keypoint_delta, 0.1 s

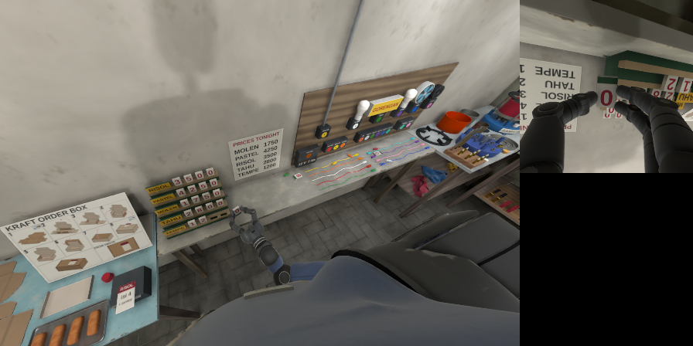R -112 793 426, -57 10 82, -81 9 -58, 28, tips 0 -26 176, 15 25 177, -15 25 177. Base. Head -21 49. Camera 884, 0 75 66, 100 0 0

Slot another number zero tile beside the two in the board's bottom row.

R449507476506488500526482522t500513496i500490498m500490497 B500500500
